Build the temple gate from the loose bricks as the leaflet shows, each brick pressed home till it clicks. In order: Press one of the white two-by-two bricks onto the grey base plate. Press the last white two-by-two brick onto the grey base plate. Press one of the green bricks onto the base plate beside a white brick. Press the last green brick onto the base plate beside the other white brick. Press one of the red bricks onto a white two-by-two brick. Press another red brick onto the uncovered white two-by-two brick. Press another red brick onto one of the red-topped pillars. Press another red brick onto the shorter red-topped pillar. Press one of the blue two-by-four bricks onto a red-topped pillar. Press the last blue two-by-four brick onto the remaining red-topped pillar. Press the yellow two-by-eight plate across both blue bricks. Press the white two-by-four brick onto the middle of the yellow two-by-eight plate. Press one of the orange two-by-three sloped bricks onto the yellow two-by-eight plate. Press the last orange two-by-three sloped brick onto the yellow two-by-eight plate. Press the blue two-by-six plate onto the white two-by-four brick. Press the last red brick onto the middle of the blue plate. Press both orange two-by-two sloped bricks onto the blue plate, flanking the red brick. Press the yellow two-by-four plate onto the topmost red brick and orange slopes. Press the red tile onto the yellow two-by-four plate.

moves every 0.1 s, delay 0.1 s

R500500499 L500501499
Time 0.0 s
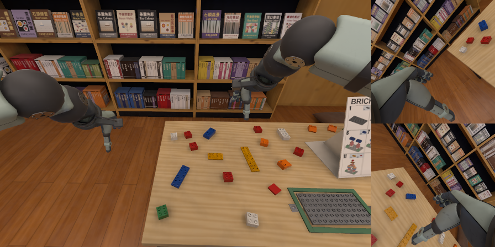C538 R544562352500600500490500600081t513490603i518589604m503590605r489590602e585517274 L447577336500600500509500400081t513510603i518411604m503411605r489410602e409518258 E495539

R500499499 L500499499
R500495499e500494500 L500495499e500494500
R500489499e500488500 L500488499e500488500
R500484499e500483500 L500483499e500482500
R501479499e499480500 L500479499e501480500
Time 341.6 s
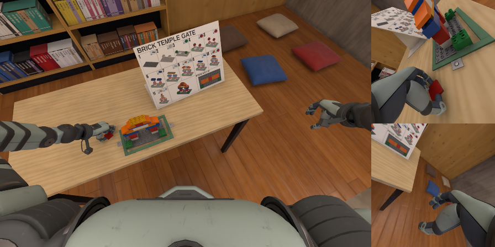C562 R610614319500600500516500599044t513511605i520567606m505568605r492533555e628574235 L411669328500600500440500420017t514482591i514442591m505463559r492466552e386560279 E500562

Li501506498m500500497r500500498
hold
Lm500500498r500500498
Lm500500498
hold
Lm500499498r500499498
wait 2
L500498499
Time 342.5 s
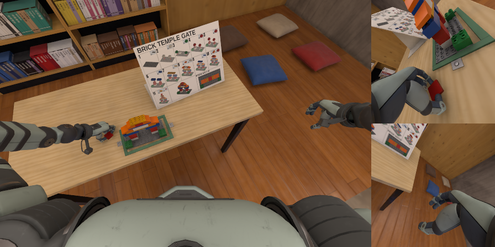C562 R610614319500600500516500599044t513511605i520567606m505568605r492533555e628574235 L410669328500600500440500420017t514482591i514442592m505462553r492465548e386560279 E500562

L500495499r500499499
L500492499
L501487499500499500500
L506476500500496500500
L511467500500493500500
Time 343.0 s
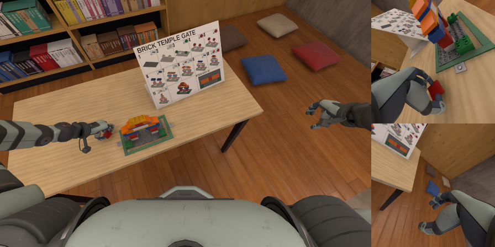C562 R610614319500600500516500599044t513511605i520567606m505568605r492533555e628574235 L411664328500600500441500419017t514482591i514442592m505462553r492464547e385556277 E500562

L517464500499488500500
L521465501498483499500
L525467501497481499500
L527468501497481499500e510476501
L528469501498482500500
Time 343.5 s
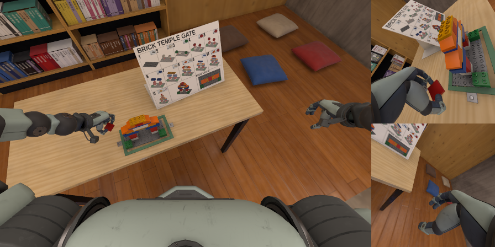C562 R610614319500600500516500599044t513511605i520567606m505568605r492533555e628574235 L422645328502600497465498406017t514482591i514442592m505462553r492464547e386542273 E500562

L528469501498482499500
L529470501498481499500
L529470501498480499500
L528469501499481498500
L528469502499481498500
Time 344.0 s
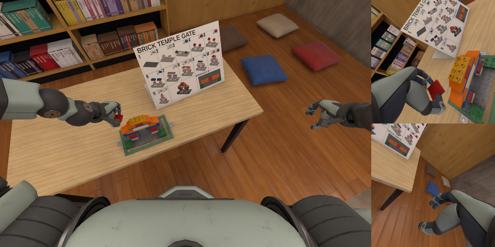C562 R610614319500600500516500599044t513511605i520567606m505568605r492533555e628574235 L437628329505600495499495400017t514482591i514442592m505462553r492464547e399526278 E500562

L531474501498480498500
L532483501498480498500
L525506501499482498500
L514527500499484498500
L505531500500490498500
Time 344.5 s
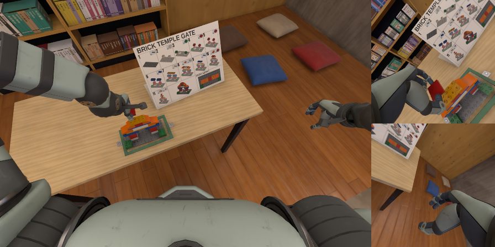C561 R610614319500600500516500599044t513511605i520567606m505568605r492533555e627574236 L452622330510599495533492406017t514482591i514442592m505462553r492464547e425512287 E500562

L501524499500496499500
L499514499
hold
hold
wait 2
L500503498502501500500
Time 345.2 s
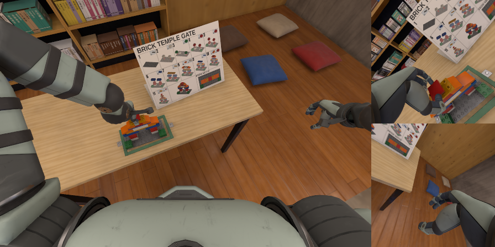C562 R610614319500600500516500599044t513511605i520567606m505568605r492533555e628574235 L453631330512599495538491408017t514482591i514442592m505462553r492464547e432519295 E500562

L501506497504502499500
L502506497
L501504499
L499503501t501495497
L497502501
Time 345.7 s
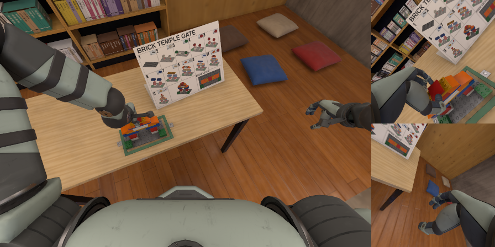C562 R610614319500600500516500599044t513511605i520567606m505568605r492533555e628574235 L454633329512599498537494407017t514482591i514442592m505462553r492464547e432521297 E500562

L496501499
L496501496
L500501495
L503501496
L504501500
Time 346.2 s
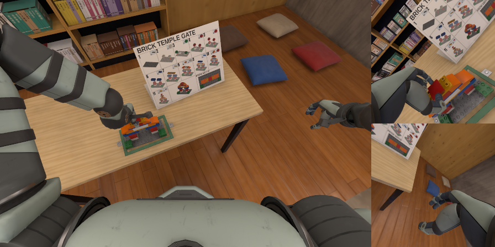C562 R610614319500600500516500599044t513511605i520567606m505568605r492533555e628574235 L453633329512599498537494407017t515481591i514442592m505462553r492464547e432521297 E500562

L502501503
L499501503
L496502501
L496502498
hold
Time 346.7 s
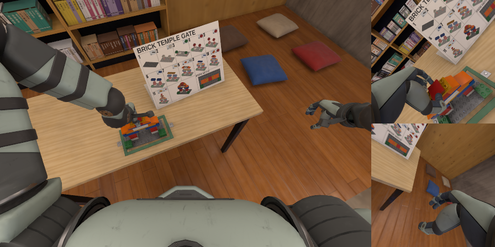C562 R610614319500600500516500599044t513511605i520567606m505568605r492533555e628574235 L453633330512599498537494407017t515481591i514442592m505462553r492464547e432521297 E500562

L499503497t499496498
L501503498
hold
hold
hold
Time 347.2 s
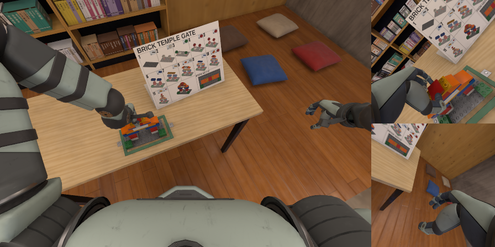C562 R610614319500600500516500599044t513511605i520567606m505568605r492533555e628574235 L453633329512599498537494407017t515481590i514441592m505462553r492464547e432521297 E500562

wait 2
L500503499t499498499i500504499
Lt500499500i500501500
Lt500501500i500499500
hold
L499501499t500502500i500499500
L500499499t500502500i500499500
L500496498t499506501i499495500
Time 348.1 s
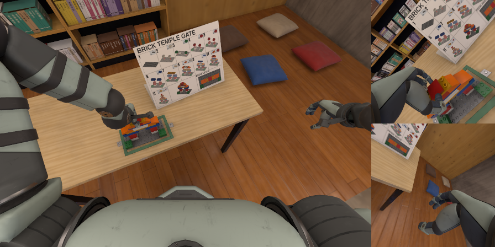C562 R610614319500600500516500599044t513511605i520567606m505568605r492533555e628574235 L453634329512599498537494407018t515482590i514440592m505462553r492464547e432522297 E500562

L501493495501500501500t497507500i499491499m500501504r500501504
L503493491501500504500t497505500i499493499m500500505r500501505
L505494488501501507500t499502500i500497500m500500505r500500506
L507498487501501508500m500500505r500501505e534497502
L506501488501500507500i500501500m500501504r500501504e534502503
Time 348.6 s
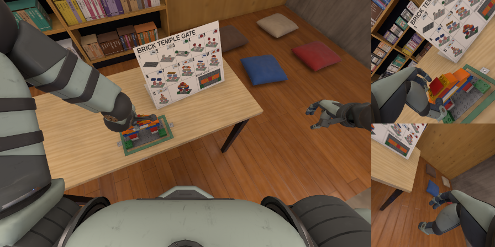C562 R610614319500600500516500599044t513511605i520567606m505568605r492533555e628574235 L455630326505600499536497407029t512489591i513432591m505462558r492465552e439518296 E500562

L503503492501500505500m500501504e523503503
L500504496e510504503
L499507499e504505504
L499509499
L500510499
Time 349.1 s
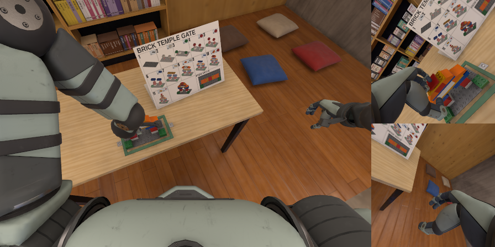C562 R610614319500600500516500599044t513511605i520567606m505568605r492533555e628574235 L456632323500600500536501407028t513489591i513432591m505464562r492466555e449520298 E500562

L500510498
L500510497
L500510497i499499503
hold
L501507497i499499505
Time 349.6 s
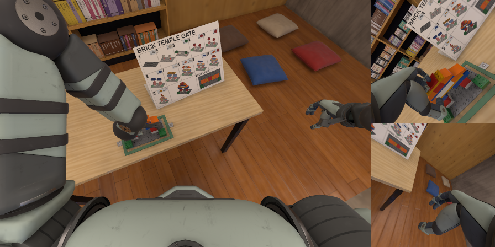C561 R610614319500600500516500599044t513511605i520567606m505568605r492533555e628574236 L456634324499600502537502407028t513489591i513433588m505464562r492466555e451522300 E500562

L501501496i499498505
L501496496i499498505
L500494497
L499493498
Li500501499
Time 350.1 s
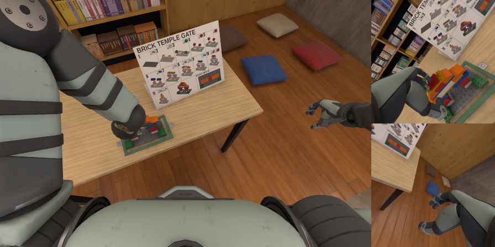C562 R610614319500600500516500599044t513511605i520567606m505568605r492533555e628574235 L456631322499600501536501407029t513489591i512431594m505464562r492466555e450520298 E500562

L500499499i500501498
hold
hold
L501490499
L506479498
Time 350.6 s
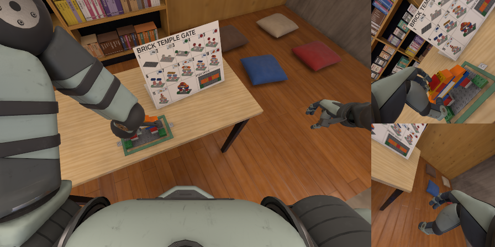C562 R610614319500600500516500599044t513511605i520567606m505568605r492533555e628574235 L456630322499600500536500407028t513489591i513432592m505464562r492466555e450519297 E500562

L521474494
L536474491
L546479489
L549484489500500499500
L549487489e527494484
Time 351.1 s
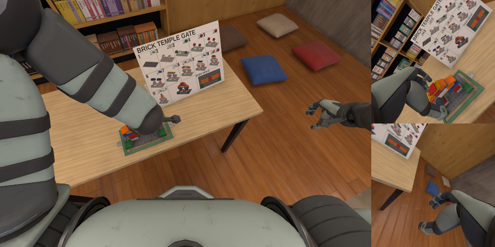C562 R610614319500600500516500599044t513511605i520567606m505568605r492533555e628574235 L473617319499600500536501407028t513489591i513432592m505464562r492466555e459508286 E500562

L546488489e518500493
L536490492e512502497
L524494494
L512498497
L504500498
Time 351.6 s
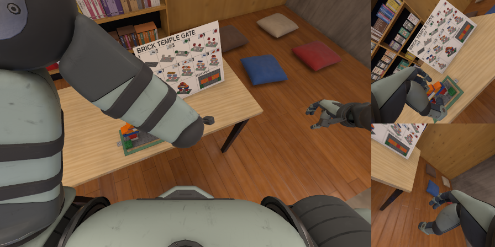C562 R610614319500600500516500599044t513511605i520567606m505568605r492533555e628574235 L492612314500600500536500407028t513489591i513432592m505464562r492466555e470507281 E500562

hold
hold
hold
hold
hold
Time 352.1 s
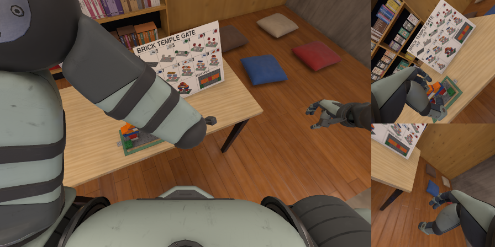C562 R610614319500600500516500599044t513511605i520567606m505568605r492533555e628574235 L493612314500600500536500407028t513489591i513432592m505464562r492466555e471507280 E500562

hold
hold
hold
hold
hold
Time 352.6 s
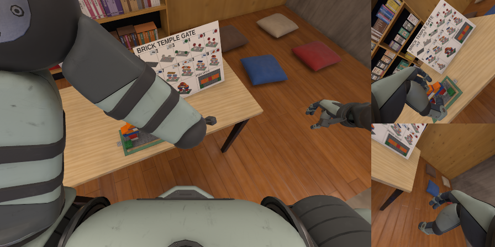C562 R610614319500600500516500599044t513511605i520567606m505568605r492533555e628574235 L493612314500600500536500407028t513489591i513432592m505464562r492466555e471507280 E500562

done
